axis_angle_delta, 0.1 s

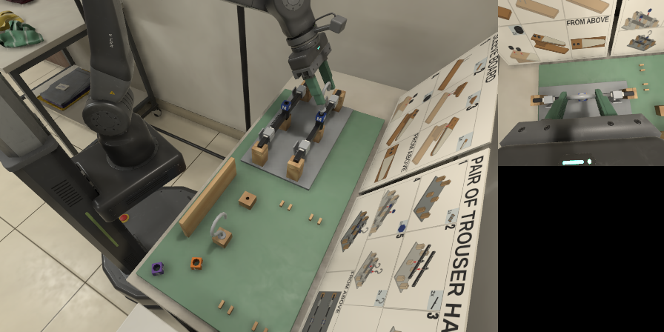R 433 -438 179, 14 -48 -87, -96 -27 0, 53. Base. Camera -84 -746 630, 40 48 -78, 72 -69 -5

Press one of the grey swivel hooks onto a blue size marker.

position: 0.0 0.0 -0.5; gripper: 4.3
base: 0.0 0.0 0.0
